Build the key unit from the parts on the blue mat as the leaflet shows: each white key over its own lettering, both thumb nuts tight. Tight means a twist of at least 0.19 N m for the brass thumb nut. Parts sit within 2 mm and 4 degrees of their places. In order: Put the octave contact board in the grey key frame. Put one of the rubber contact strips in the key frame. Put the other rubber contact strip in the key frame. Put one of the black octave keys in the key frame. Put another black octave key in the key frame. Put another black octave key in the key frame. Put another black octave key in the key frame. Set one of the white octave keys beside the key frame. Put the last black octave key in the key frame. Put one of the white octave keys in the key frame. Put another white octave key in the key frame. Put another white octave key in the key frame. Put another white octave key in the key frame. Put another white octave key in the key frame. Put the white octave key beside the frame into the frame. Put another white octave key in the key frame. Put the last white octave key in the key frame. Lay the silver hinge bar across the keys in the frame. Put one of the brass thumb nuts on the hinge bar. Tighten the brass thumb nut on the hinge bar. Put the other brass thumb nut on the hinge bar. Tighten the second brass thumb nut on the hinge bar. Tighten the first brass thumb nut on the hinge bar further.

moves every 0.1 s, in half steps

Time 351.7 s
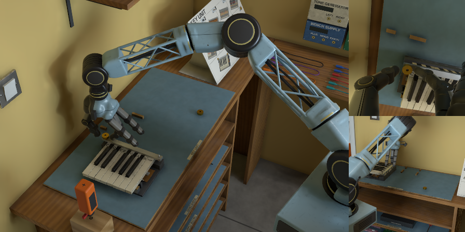C542 R438783546501600500596499473035t500470676i530625657m500528678r470625657e550685551

hold
hold
R500500500500502500500t500503500m500496500
R500500500500504500500t500504500m500494500
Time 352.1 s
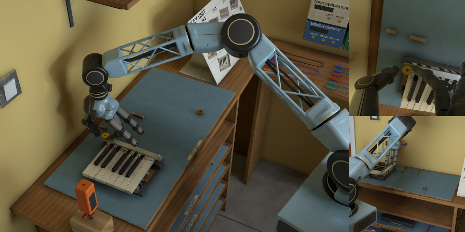C542 R438783546501600500596499472032t500471676i530625657m500526678r470625657e550685551

R500500500500506500500t500504500
R502498501500508500500t500504500m500494499
R502498501500510500500t500504500m500499499
R499498502500514500500t500504500
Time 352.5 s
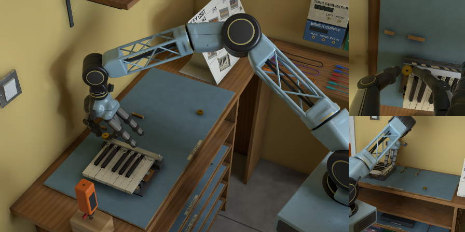C542 R439783546501600500594499467024t500476676i530625657m500523678r470625657e550685550

R499498502500528500500t500501500m500499499
R499500502500544500500t500501500i500498501m500494499r500499501
R502500501500566500500t500504498i500493506m500489497r500495504
R502498501500582500500t500506498i500493506m500487496r500493506
